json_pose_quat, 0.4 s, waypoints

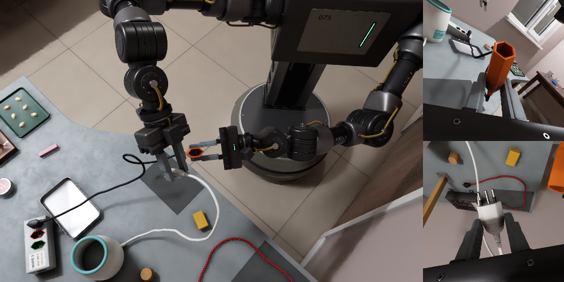R 599 -424 249, 63 30 -72, -71 60 -37, 33. L 508 -396 146, 18 -98 -10, -89 -20 40, 22. Camera 829 -331 925, -42 -3 -91, -7 100 1
{"right": {"position": [0.599, -0.424, 0.249], "rotation": [0.376, -0.449, 0.810, -0.021], "gripper": 0.033}, "left": {"position": [0.508, -0.396, 0.146], "rotation": [0.527, 0.655, -0.348, 0.415], "gripper": 0.022}}

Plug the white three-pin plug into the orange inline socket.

{"right": {"position": [0.601, -0.358, 0.260], "rotation": [0.391, -0.231, 0.891, 0.023], "gripper": 0.000}, "left": {"position": [0.539, -0.390, 0.153], "rotation": [0.544, 0.691, -0.275, 0.388], "gripper": 0.000}}
